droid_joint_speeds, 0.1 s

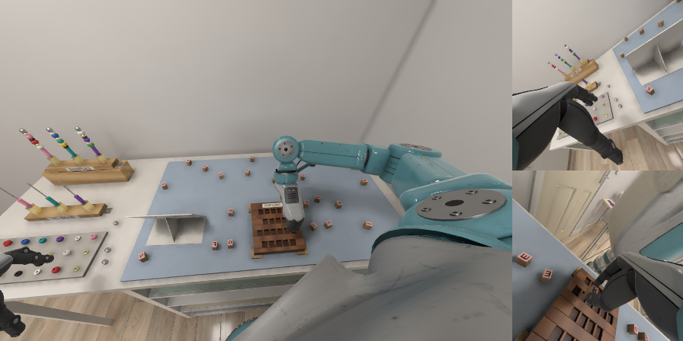R joints 43 63 -50 118 103 -99 -99, 277 -274 77, 0 0 -100, -87 50 0, 5, tips 15 33 124, 16 60 125, 7 45 62. L joints -37 122 25 135 49 -42 80, 428 256 160, 0 0 -100, -98 20 0, 96, tips 15 12 123, 21 -106 124, 4 -106 125. Torso joints 333. Base. Head -35 45. Camera 126 -47 551, 58 -41 -71, -57 -82 0

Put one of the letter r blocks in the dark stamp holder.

[-0.06, -0.09, -0.04, -0.16, -0.03, 0.05, -0.04, 1.00, 0.000, 0.000, 0.000, 0.000, 0.000, 0.000, 0.000, 0.000, 0.000, 0.00, 0.00, 0.00, -0.01, 0.00, 0.00, 0.00, 0.00, 0.000, 0.000, 0.000, 0.000, 0.000, 0.000, 0.000, 0.000, 0.000, 0.000, 0.000, 0.000, 0.00, 0.00, 0.00]
